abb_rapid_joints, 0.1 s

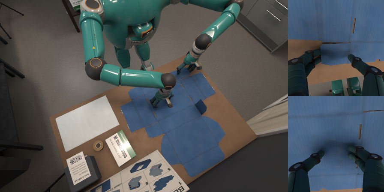R joints 108 42 -81 84 -91 82 -25, 551 -59 19, 2 -1 -100, 0 -100 1, 60, tips 0 -39 145, 12 38 147, -12 39 146. L joints 90 72 -66 122 -91 76 -20, 429 163 29, 1 -17 -99, -1 -99 17, 67, tips 0 39 146, 12 -45 147, -12 -45 147. Torso joints 398. Base. Camera 783 -288 808, -36 18 -92, 42 91 1
T_ROB_R: MoveAbsJ [107.8,42.3,-80.8,83.8,-90.7,81.9,-24.7], vmax, fine, tool0;
T_ROB_R: g_MoveTo 59.9;
T_ROB_R: Set_thumb [0.0,-38.7,145.1];
T_ROB_R: Set_index [11.5,37.7,146.5];
T_ROB_R: Set_middle [-11.5,38.8,146.5];
T_ROB_L: MoveAbsJ [89.8,72.3,-66.1,122.1,-91.2,76.3,-20.2], vmax, fine, tool0;
T_ROB_L: g_MoveTo 67.1;
T_ROB_L: Set_thumb [0.0,39.3,145.7];
T_ROB_L: Set_index [11.5,-45.0,146.5];
T_ROB_L: Set_middle [-11.5,-44.8,146.8];
Set_torso [398.1];
Set_base [0.0,0.0,0.0];

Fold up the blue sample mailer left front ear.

T_ROB_R: MoveAbsJ [106.2,42.3,-81.5,83.9,-91.9,79.8,-24.9], vmax, fine, tool0;
T_ROB_R: g_MoveTo 65.9;
T_ROB_R: Set_thumb [0.0,-43.0,146.6];
T_ROB_R: Set_index [11.5,38.7,146.5];
T_ROB_R: Set_middle [-11.5,42.2,149.3];
T_ROB_L: MoveAbsJ [90.7,73.3,-63.4,122.4,-87.4,75.3,-20.9], vmax, fine, tool0;
T_ROB_L: g_MoveTo 58.8;
T_ROB_L: Set_thumb [0.0,39.1,145.7];
T_ROB_L: Set_index [11.5,-36.9,146.5];
T_ROB_L: Set_middle [-11.5,-35.7,146.8];
Set_torso [397.2];
Set_base [0.0,-0.1,0.0];
